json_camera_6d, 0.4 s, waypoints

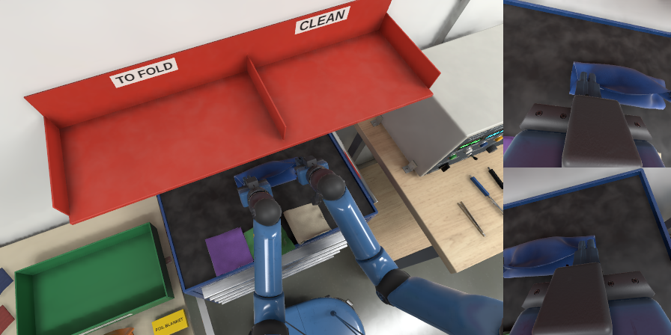R 166 -19 1035, -23 -33 91, 94 -31 13, 4. L -13 46 1006, -24 -33 91, 94 -31 13, 3. Base. Camera 991, -2 -44 -90
{"right": {"position": [0.166, -0.019, 1.035], "rotation": [-0.240, -0.891, -0.384, 0.942, -0.310, 0.130], "gripper": 0.004}, "left": {"position": [-0.013, 0.046, 1.006], "rotation": [-0.240, -0.892, -0.382, 0.942, -0.310, 0.131], "gripper": 0.003}, "base": [0.000, 0.000, 0.000]}

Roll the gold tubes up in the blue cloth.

{"right": {"position": [0.168, -0.015, 1.038], "rotation": [-0.235, -0.887, -0.397, 0.942, -0.309, 0.132], "gripper": 0.004}, "left": {"position": [-0.011, 0.049, 1.008], "rotation": [-0.236, -0.885, -0.401, 0.942, -0.310, 0.130], "gripper": 0.004}, "base": [0.000, 0.000, 0.000]}
